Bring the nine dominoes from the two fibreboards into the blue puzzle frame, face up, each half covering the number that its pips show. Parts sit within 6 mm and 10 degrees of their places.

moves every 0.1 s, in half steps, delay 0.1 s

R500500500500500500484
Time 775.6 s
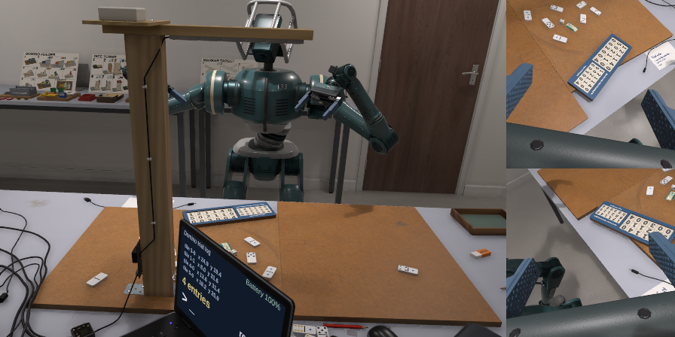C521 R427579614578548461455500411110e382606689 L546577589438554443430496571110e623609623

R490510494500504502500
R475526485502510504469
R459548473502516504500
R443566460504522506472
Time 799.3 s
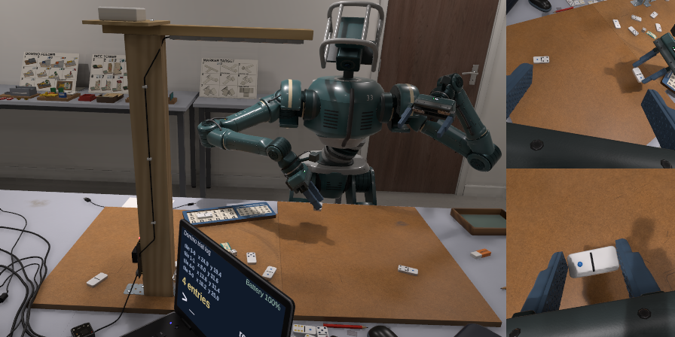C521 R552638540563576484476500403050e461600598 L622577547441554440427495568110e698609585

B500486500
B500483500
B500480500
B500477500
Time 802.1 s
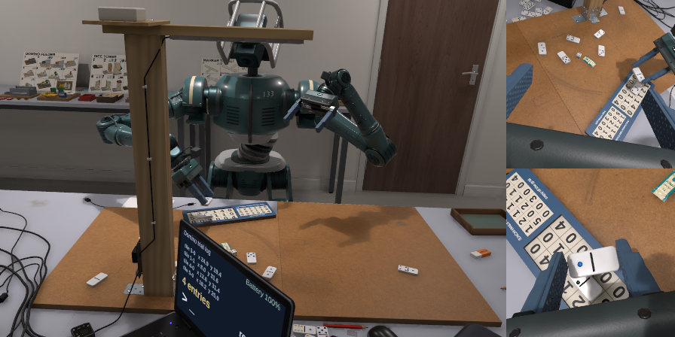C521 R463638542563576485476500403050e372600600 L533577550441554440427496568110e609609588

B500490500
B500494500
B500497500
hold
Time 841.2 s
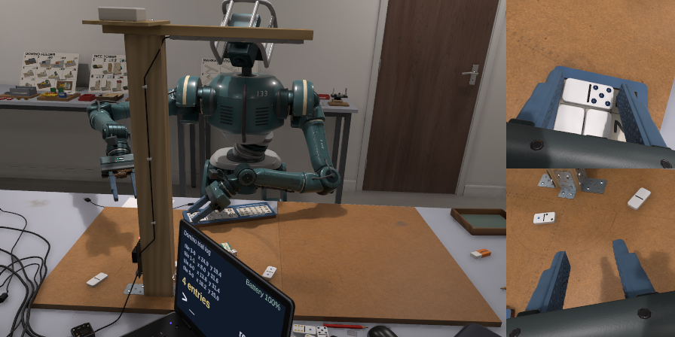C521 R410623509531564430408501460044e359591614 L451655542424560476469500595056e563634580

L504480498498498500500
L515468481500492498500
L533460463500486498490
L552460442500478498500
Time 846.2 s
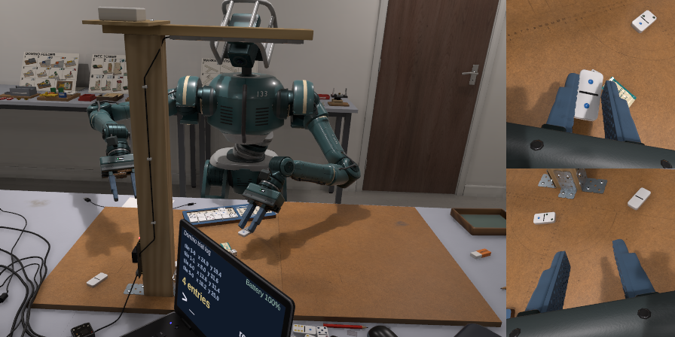C521 R410623509531564430408501460044e359591614 L494642505452566442423501564024e579626579

L443500592500530502500
L443502592500530500500
L443504592502528500500
L443508592502528500500
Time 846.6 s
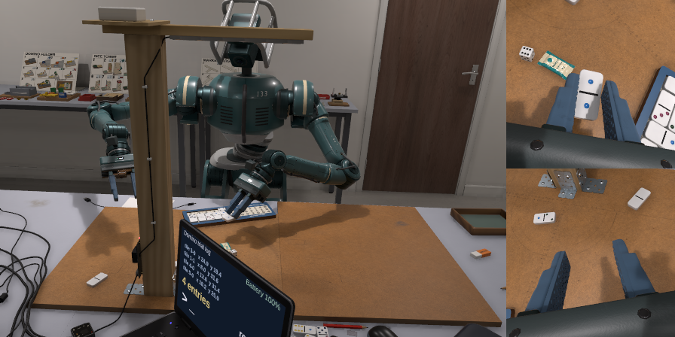C521 R410623509531564430408501460044e359591614 L482642524441565453439501579024e579629582

L445512592500530500500
L445516590500530500500
L449524586500526502500
L456530573500522502500
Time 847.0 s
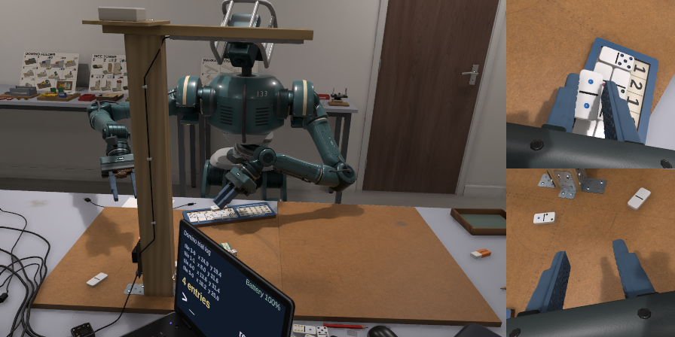C521 R410623509531564430408501460044e359591614 L470644544432566467457501590024e576632583

L470530551500516500500
L485524525502510500500
L494516508502504500500
hold
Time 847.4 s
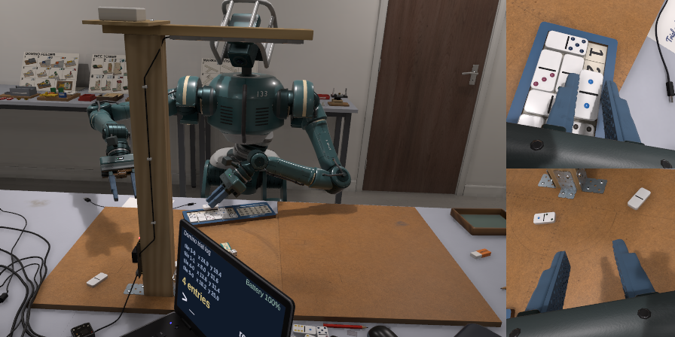C521 R410623509531564430408501460044e359591614 L463651556428566476468500595024e573635585

L500500500
hold
L500500500
L498504500
L498508502
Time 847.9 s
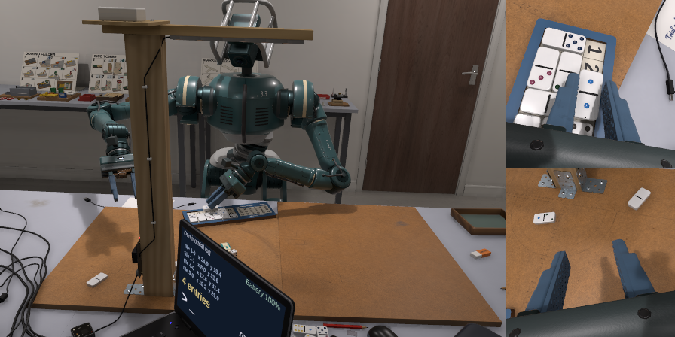C521 R410623509531564430408501460044e359591614 L463652556429566476469500595024e573636586

L500510502
L500510500
L500508500
L500506500
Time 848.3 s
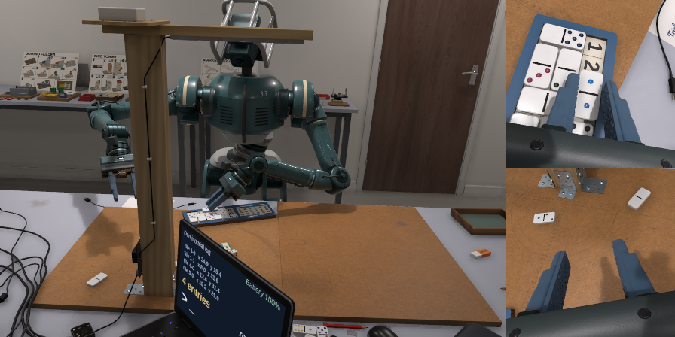C521 R410623509531564430408501460044e359591614 L463653556429566476469500595024e573636586

L502504500
L504502500
hold
L500500500
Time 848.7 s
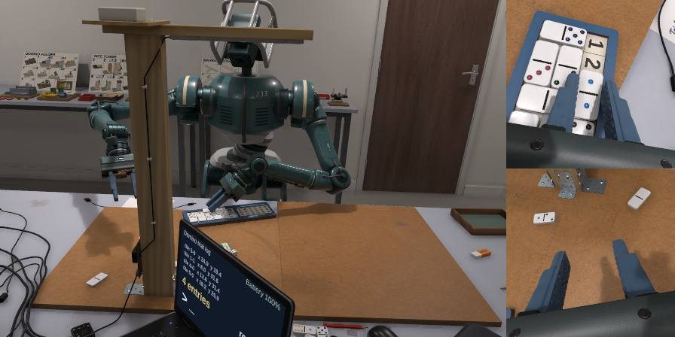C521 R410623509531564430408501460044e359591614 L463654556429566476469500595024e573636587

hold
hold
L500500500500500500515
L500500500500500500506
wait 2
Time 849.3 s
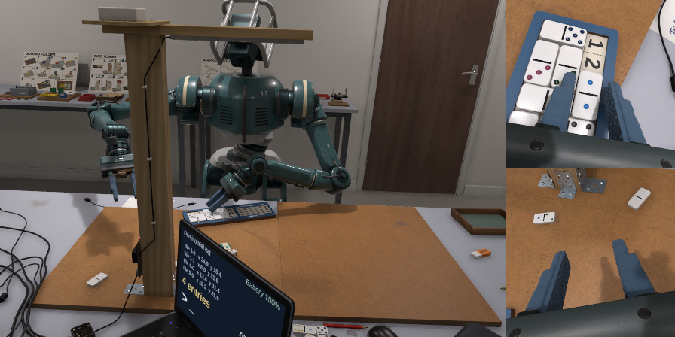C521 R410623509531564430408501460044e359591614 L463654556429566476469500595030e573636587

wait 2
R498496488500508502505 L500492500e502492492
R495494472502516502500 L502480500
R492504452504524502497e518514453 L514464492500496500500
R488518438506532502500e528520439 L529450483500494500514
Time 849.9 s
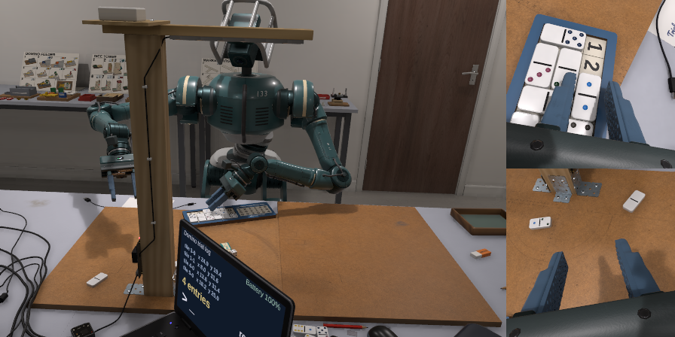C521 R409622505525565428405500468049e361593609 L464651556429566476468500595030e574635585

R490526432506536502500 L547442472500490500500
R490532430506536502500 L563440462500486500500
R488536432508536502500 L573446456500484500500
R488538432508536502500 L577452453500484500500
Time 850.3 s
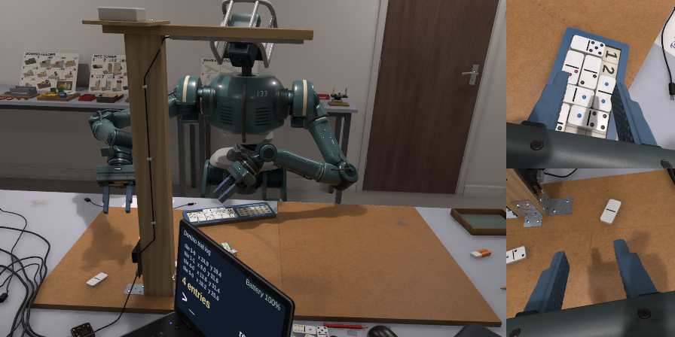C521 R407627492508569428401500489046e367597598 L473640550430566471461500592044e580630583

R488542432506536500500 L579456453500484500500
R488544432506538500500 L579458453500484500500
R488548432506538500500 L580462451500482500500
R490552434506536500500 L582466449500482500500
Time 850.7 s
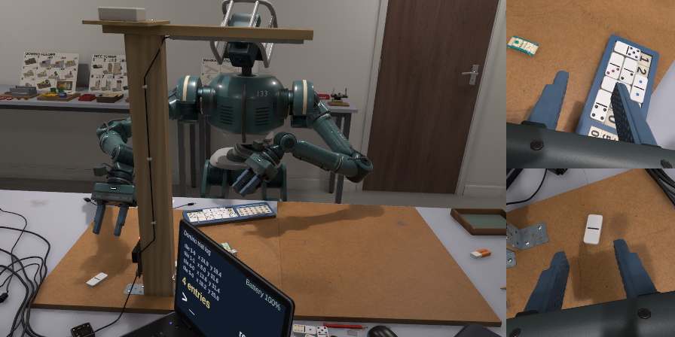C521 R404636478489573432401501516046e380602583 L490630540434565463451500587044e591622585

R490554436506534500500 L582468449498482500500
R490554442506532500500 L584470449498482500500
R493546460504522500500 L584474449500482500500
R495534480502512500500 L586478447500480500500
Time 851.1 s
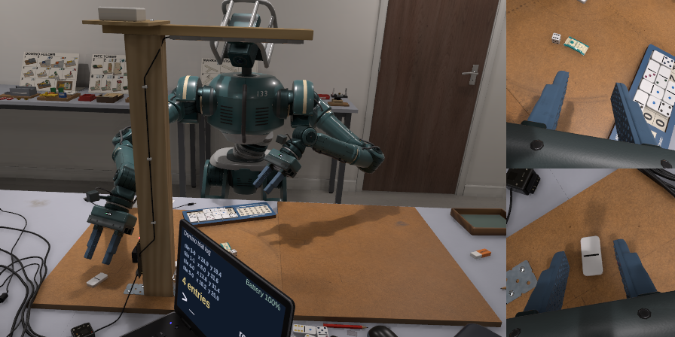C521 R402647464474576441409500541046e399603570 L508623529440565453439500579044e602615590

R496518492 L586482447500480500500
L586488447500482500500
L582500449500482500500
L577512453498484500500
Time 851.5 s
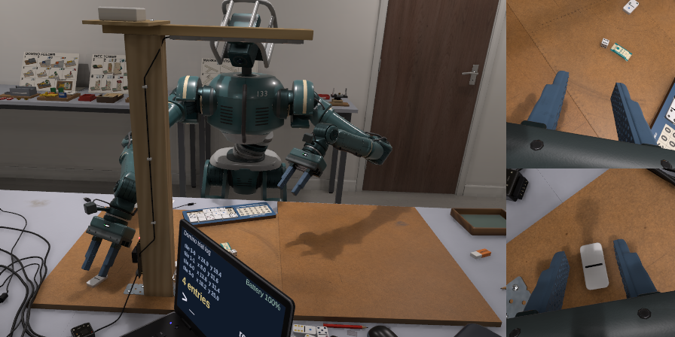C521 R401652461471577443411500546046e405603567 L527619518447565446429500570044e609609595

L553520468498488500500
L524522485500494500500
L508516496
hold
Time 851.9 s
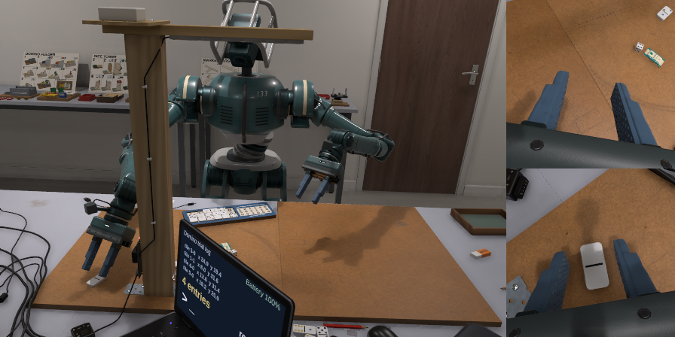C521 R401652461471577443411500545046e405603567 L538622511451564441423500564044e611608599

L500500500
hold
hold
hold
R500512500500502500493
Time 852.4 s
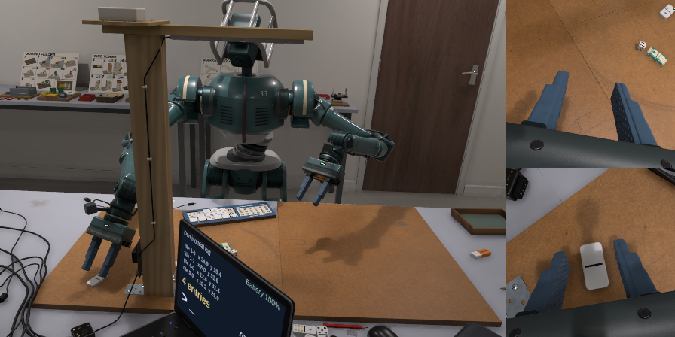C521 R401652461471577443411500545046e405603567 L538623511452564441423500563044e611608599

R502524502498502500487
R502524502
R500512500500500500500
R500504500
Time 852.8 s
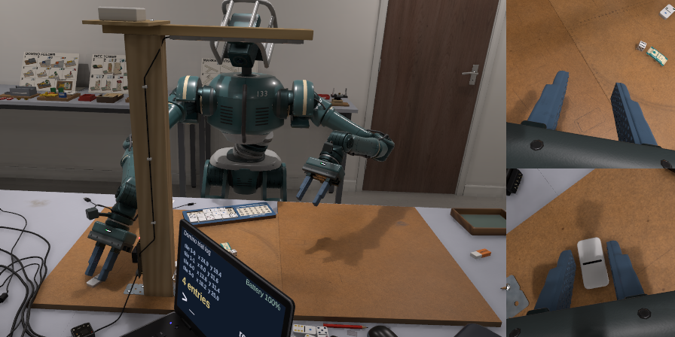C521 R401656462470576443411500546033e406605567 L538623511452564441423500563044e611608599

hold
R500500500500500500488
R500500500
hold
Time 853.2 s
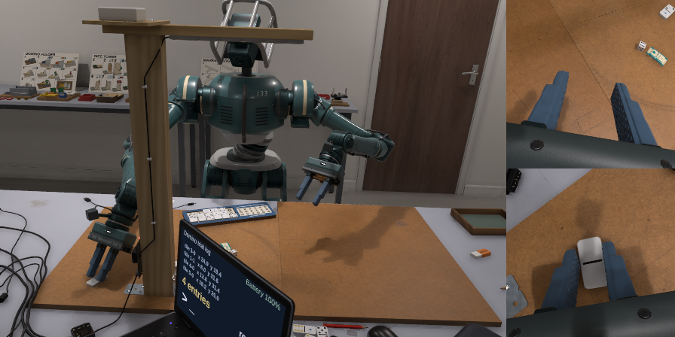C521 R401656462470577443411500546024e406605567 L538623511452564441423500564044e611608599

hold
R500498500
R500484500
R500468500
R498474500
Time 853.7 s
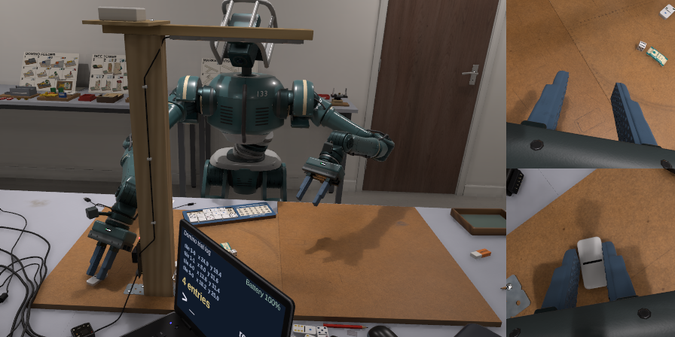C521 R402654462470576443411500546024e406605567 L538623511452564441423500564044e611608599

hold
hold
hold
R508486512500496500500
R515472528500490500500
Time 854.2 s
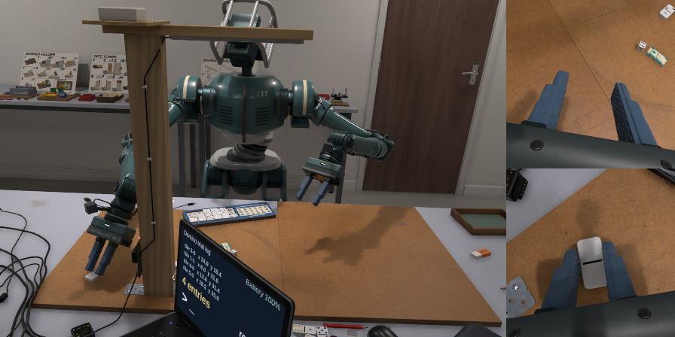C521 R401652462470577443411500546024e405604567 L538623511452564441423500563044e611608599

R526466553500484500500
R538466571500480498500
R545468583502476498500
R545472583502476500500
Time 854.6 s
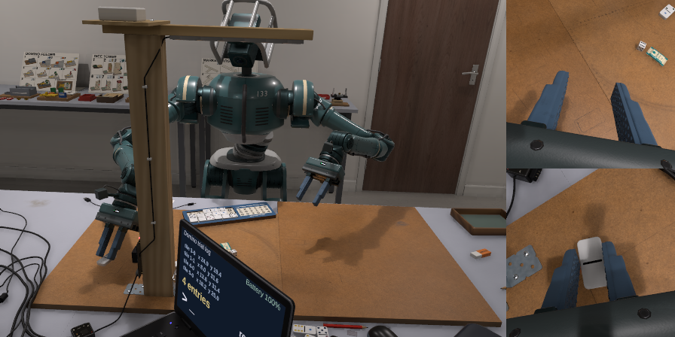C521 R407645472476576439407500536024e392605574 L538623511452564441423500564044e611608599

R547476582502474500500
R547480584502474500500e449490544
R547482584500474500500
R549484588500474498500
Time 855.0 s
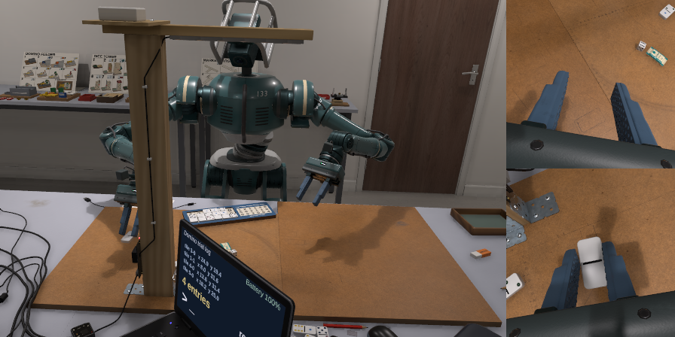C521 R417639489488576436402500518024e380604584 L538623511451564441423500564044e611608599

R549486586502474498500
R547490586502474500500
R545496583502474500500
R542502575502476500500
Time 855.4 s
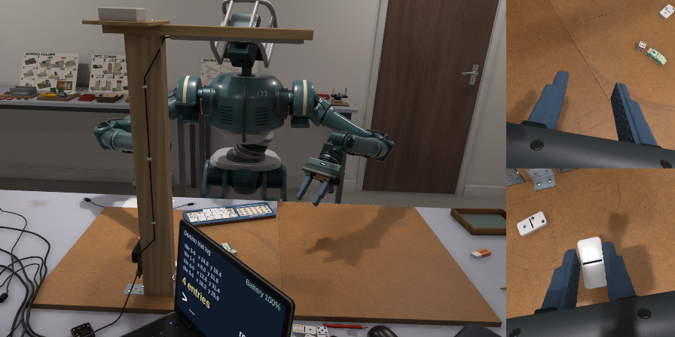C521 R428636508500576435400500499024e372603593 L538623511452564441423500564044e611608599

R532510555502484500500
R517514531500490500500
R506510514
hold
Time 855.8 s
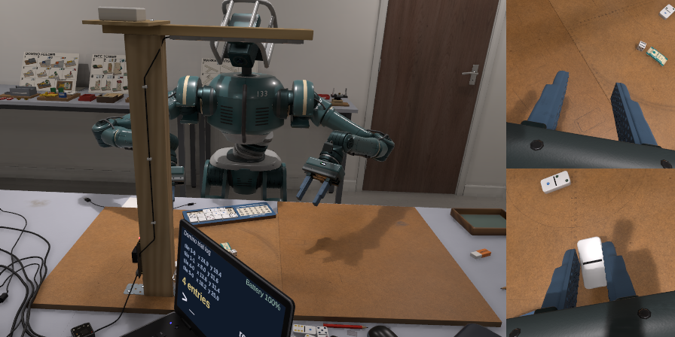C521 R434638519509576436401500487024e369603598 L538623511452564441423500564044e611608599

hold
hold
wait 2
B498503500
B494509500
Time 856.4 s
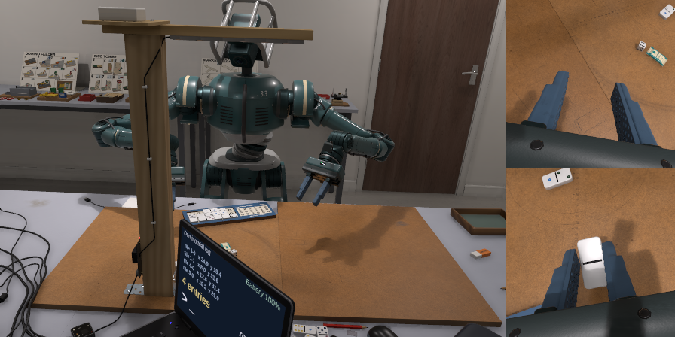C521 R435638520509576436401500486024e369603598 L538623511452564441423500563044e611608599

R502500500 B490516500
B486523500
B483528501
B480532501
